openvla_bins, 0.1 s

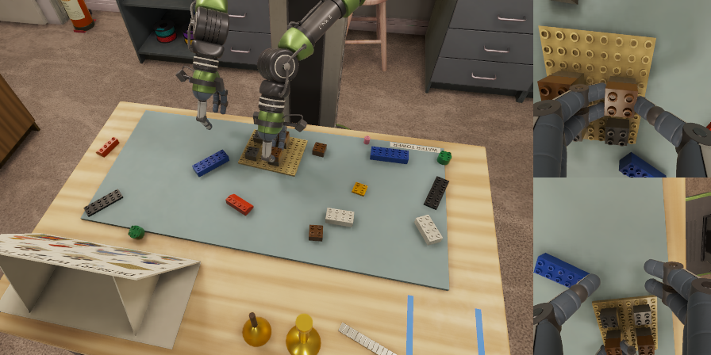R -142 -165 1040, 6 60 79, 36 -75 55, 46, tips 0 -32 145, 12 31 147, -12 32 147. L 19 -66 1005, 8 58 81, -32 79 -53, 25, tips 0 19 143, 12 -22 146, -12 -22 146. Base. Camera 816, -6 -60 -80

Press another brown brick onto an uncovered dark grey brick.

128 128 128 128 128 128 94 128 128 128 128 128 128 128 128 128 128 126 125 128 128 128 20 128 140 134 128 117 132 128 117 132 128 128 128
